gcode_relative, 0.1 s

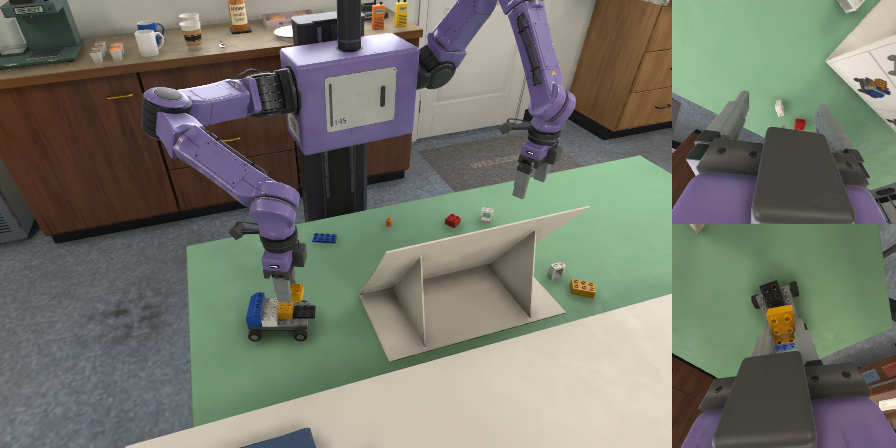R 528 -335 125, 0 0 -100, 88 -48 0, 31. L 449 319 162, 0 0 -100, 39 -92 0, 94. Base. Camera 1169 -444 787, -75 26 -62, 35 94 -3

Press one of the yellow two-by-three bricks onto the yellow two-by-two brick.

T1 G91 G1 X-1.5 Y-0.4 Z-8.3 A0.0 B-0.1 C0.8 S19.2
